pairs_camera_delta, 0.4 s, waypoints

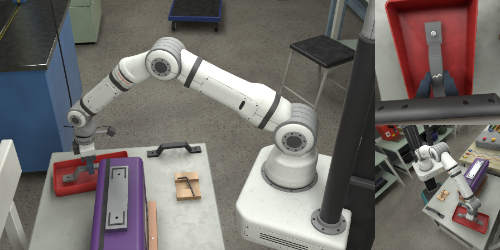R -331 146 1562, 2 81 58, 24 56 -79, 23. Base. Camera 1793, -2 -81 -59

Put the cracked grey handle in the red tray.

position x=+0 y=+4 z=+3 grip=-9 | base forward=+0 left=+0 turn_left=+0.0
